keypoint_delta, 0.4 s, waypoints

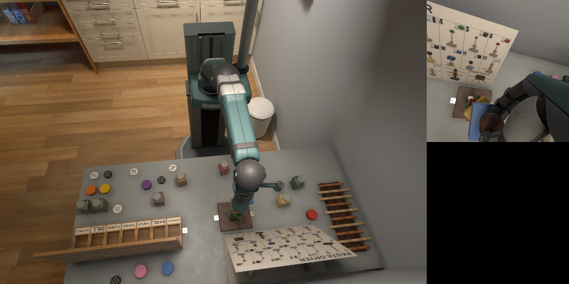R 135 762 246, 27 80 54, -35 60 -72, 28, tips 16 25 124, 21 67 126, 4 70 125. Base. Camera 1115, 3 86 51, 100 -3 0

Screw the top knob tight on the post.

R456500551587509376569492432t499507499i499494498m500498499 B500500500
